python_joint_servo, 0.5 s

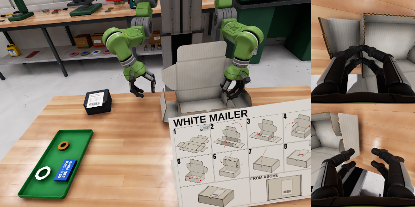R joints 13 -9 46 68 144 143 -159, 468 -205 139, -3 34 -94, 9 -94 -34, 39, tips 18 -28 147, 18 28 146, -18 28 147, -18 -28 147. L joints 1 -17 48 66 149 118 -125, 468 166 80, 4 -14 -99, 8 -99 14, 0, tips 18 6 145, 18 -4 145, -18 -7 146, -18 3 145. Torso joints 822. Base. Camera 1128 -104 601, -77 -8 -63, -2 99 -10
right.servo_j([0.230, -0.163, 0.809, 1.192, 2.509, 2.502, -2.769])
right.gripper.move(0.039)
right.move_thumb(0.018, -0.028, 0.147)
right.move_index(0.018, 0.028, 0.146)
right.move_middle(-0.018, 0.028, 0.147)
right.move_ring(-0.018, -0.028, 0.147)
left.servo_j([0.012, -0.290, 0.843, 1.154, 2.592, 2.055, -2.177])
left.gripper.move(0.000)
left.move_thumb(0.018, 0.006, 0.145)
left.move_index(0.018, -0.004, 0.145)
left.move_middle(-0.018, -0.007, 0.146)
left.move_ring(-0.018, 0.003, 0.145)
torso.move(0.822)
base.move(0.000, 0.000, 0.000)

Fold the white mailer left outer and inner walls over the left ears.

right.servo_j([0.223, -0.123, 0.690, 1.191, 2.607, 2.354, -2.684])
right.move_thumb(0.019, -0.027, 0.147)
right.move_ring(-0.018, -0.029, 0.147)
left.servo_j([0.011, -0.284, 0.829, 1.145, 2.597, 2.040, -2.170])
left.move_thumb(0.019, 0.001, 0.144)
left.move_index(0.018, 0.002, 0.143)
left.move_middle(-0.018, 0.001, 0.143)
left.move_ring(-0.018, -0.006, 0.142)
